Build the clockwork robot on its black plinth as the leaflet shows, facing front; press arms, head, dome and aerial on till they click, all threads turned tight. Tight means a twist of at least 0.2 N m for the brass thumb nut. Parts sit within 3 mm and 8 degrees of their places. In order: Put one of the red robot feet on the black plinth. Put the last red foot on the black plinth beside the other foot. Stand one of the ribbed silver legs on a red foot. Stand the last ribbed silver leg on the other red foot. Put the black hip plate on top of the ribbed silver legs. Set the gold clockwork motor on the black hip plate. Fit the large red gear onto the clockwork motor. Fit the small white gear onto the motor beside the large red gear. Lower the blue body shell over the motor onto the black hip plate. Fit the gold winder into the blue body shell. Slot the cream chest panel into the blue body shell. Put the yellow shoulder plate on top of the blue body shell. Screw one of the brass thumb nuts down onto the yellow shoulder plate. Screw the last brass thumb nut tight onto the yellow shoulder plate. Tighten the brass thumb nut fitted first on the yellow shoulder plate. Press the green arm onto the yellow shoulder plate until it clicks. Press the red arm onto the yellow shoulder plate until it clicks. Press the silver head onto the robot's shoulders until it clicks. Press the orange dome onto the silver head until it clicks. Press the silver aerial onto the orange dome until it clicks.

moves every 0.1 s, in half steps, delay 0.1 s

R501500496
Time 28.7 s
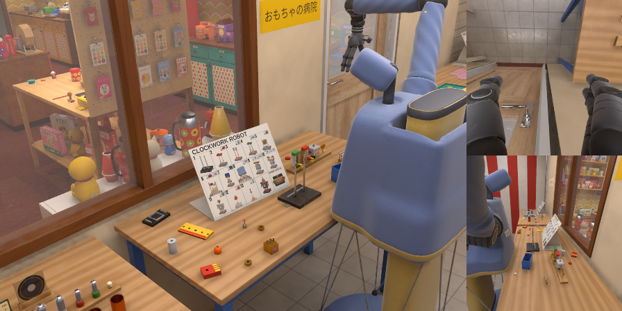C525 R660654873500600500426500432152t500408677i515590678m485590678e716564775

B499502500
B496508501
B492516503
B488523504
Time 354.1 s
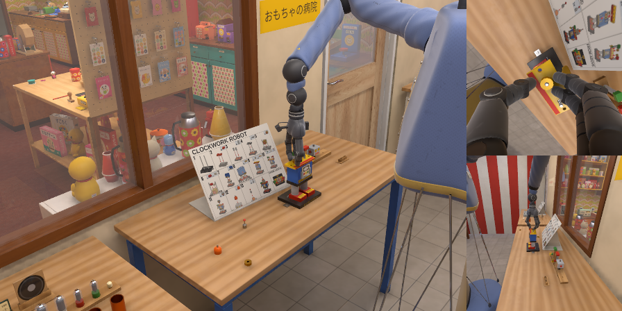C525 R555695668500600500468500595030t500473677i515525678m485526678e611551738

R502500498500444500500
R500500498500480500500
hold
hold
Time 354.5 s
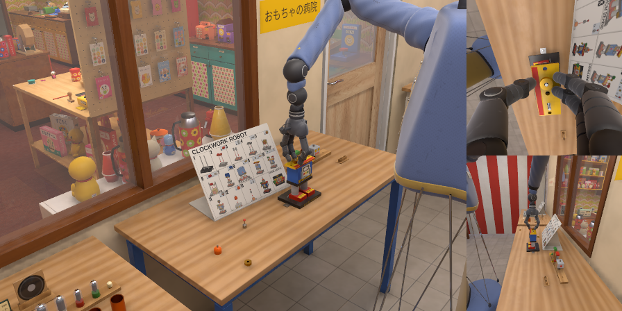C525 R555695668500600500445500583030t500473677i515525678m485526678e610549738

Rt500504500i500497501m500496500
R501500496t500506500i500496501m500494500
Ri500495500m500494500
Rt500506500i500494500m500494500
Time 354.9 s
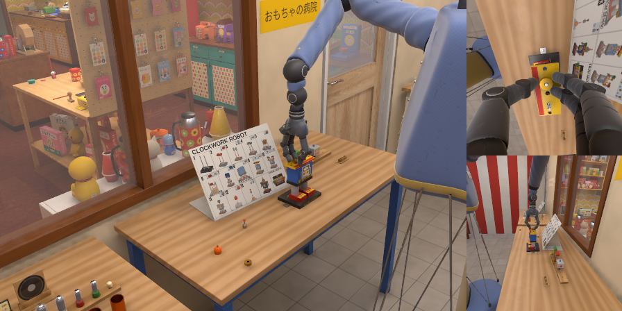C525 R555695668500600500445500584021t500478677i515522679m485522679e610549738

Rt500506500i500494500m500499500
Rt500506500i500494500m500500499
Rt500503499i500497499m500495499
Rt500507496i500494497m500490497
R500502498500504500500t500510495i500491496m500487496
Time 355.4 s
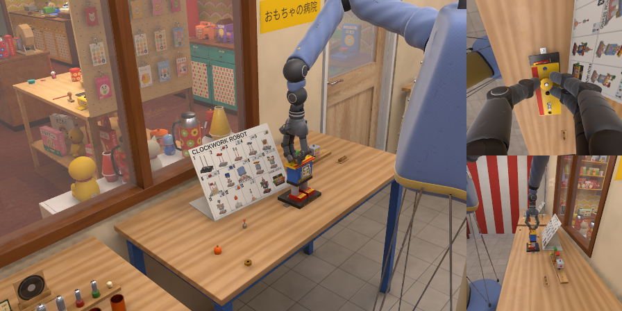C525 R555695668500600500445500584016t500482677i515519679m485521679e610549738

R501500496500536500500m500489496
R501500496500572500500t500511496
R499500496500588500500m500489497e507514508
R499500496500592500500t500512495i500491496m500489496
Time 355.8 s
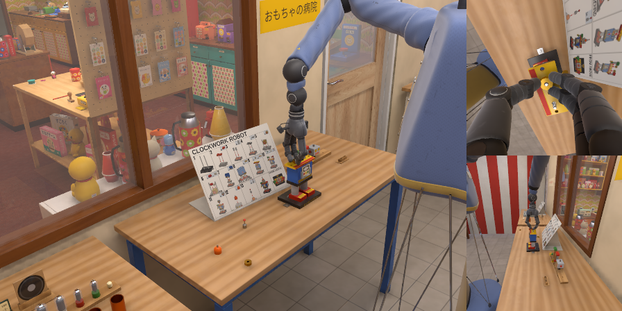C525 R555695668500600500479500598013t500483676i515517678m485519678e611552739

R501500496500592500500t500514494i500489496m500487496e505512505
R501500496500592500500
R501500496502592500500m500488496
R501498496502592500500e505514505
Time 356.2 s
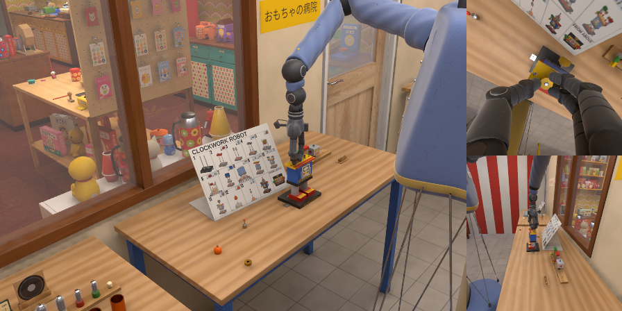C525 R554695668500600500548500588012t500483676i515517678m485518678e612555740

R503500497500592502500
R503500497500592502500e512512509
R503498497500592500500
R503500497500592500500
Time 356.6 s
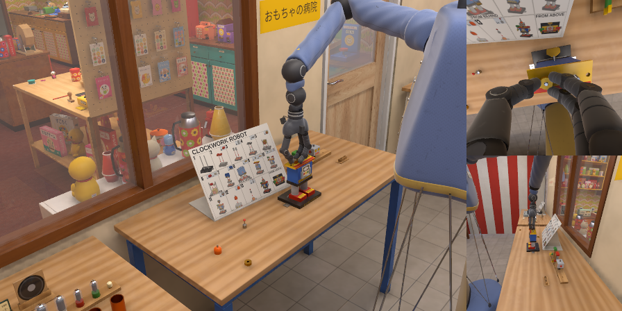C525 R554695669500600500594500535012t500483676i515517678m485517678e613558741

R503500495500592500500e507512506
R503500495500592500500
R503500495500592500500m500491496e507512506
R503498495500592500500
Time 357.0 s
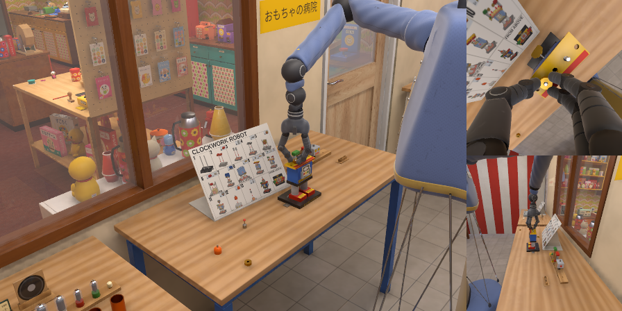C525 R554695669500600500594500465012t500482676i515516678m485517678e615561742

R503500495500592500500e507510506
R503500495498592502500
R504498493500590500500
R502498492500592500500e503512503
